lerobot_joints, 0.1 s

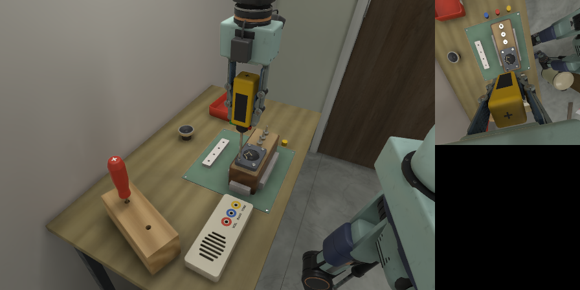R joints -17 14 -39 123 11 48 -104, 384 -122 221, -1 0 -100, -97 26 1, 41. Torso joints 438. Camera 345 359 525, 15 -76 -64, -98 -21 2
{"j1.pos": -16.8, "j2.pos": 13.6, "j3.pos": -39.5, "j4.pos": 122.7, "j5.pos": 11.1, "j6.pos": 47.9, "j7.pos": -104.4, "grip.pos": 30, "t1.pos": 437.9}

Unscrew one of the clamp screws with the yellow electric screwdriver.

{"j1.pos": -17.8, "j2.pos": 11.1, "j3.pos": -39.9, "j4.pos": 123.3, "j5.pos": 9.0, "j6.pos": 49.0, "j7.pos": -102.5, "grip.pos": 21, "t1.pos": 437.6}
